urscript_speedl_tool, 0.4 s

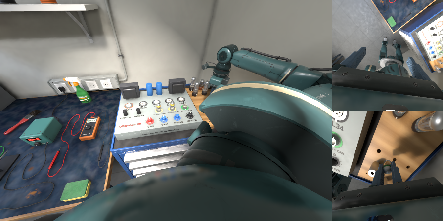R 244 357 475, 0 100 1, 61 -1 80, 19. L -344 -32 25, 0 100 0, 65 0 76, 110. Base. Head -49 44. Camera 458, 0 70 71, 100 0 0

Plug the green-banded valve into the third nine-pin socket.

speedl(in_tool([0.135, -0.194, -0.057, 0.01, 0.01, 1.05]), a=5) # right
rq_move(255) # right
speedl(in_tool([0.000, 0.000, 0.000, 0.00, 0.00, 0.00]), a=5) # left
rq_move(0) # left
set_base([0.000, 0.000, 0.000])
set_head([0.00, 0.00])
